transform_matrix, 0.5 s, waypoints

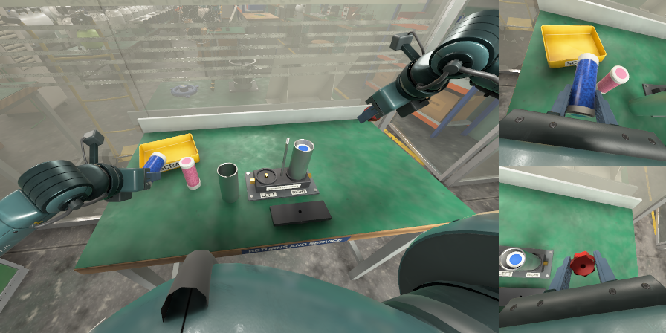R 435 -418 249, 57 -19 -80, 12 -94 31, 41. L 483 166 118, 68 -23 -69, -28 -96 5, 40. Base. Head -14 45. Camera 108 -20 470, 69 -17 -70, -24 -97 0
right matrix: 0.809 0.120 0.575 0.435 0.274 -0.943 -0.190 -0.418 0.519 0.312 -0.796 0.249; gripper: 0.041
left matrix: 0.674 -0.279 0.684 0.483 -0.160 -0.959 -0.234 0.166 0.721 0.048 -0.691 0.118; gripper: 0.040
base: 0.000 0.000 0.000
head: -0.245 0.782

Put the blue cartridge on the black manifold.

right matrix: 0.809 0.120 0.575 0.435 0.275 -0.943 -0.190 -0.417 0.519 0.311 -0.796 0.249; gripper: 0.029
left matrix: 0.862 -0.063 0.502 0.481 0.045 -0.979 -0.200 0.104 0.504 0.195 -0.841 0.168; gripper: 0.029
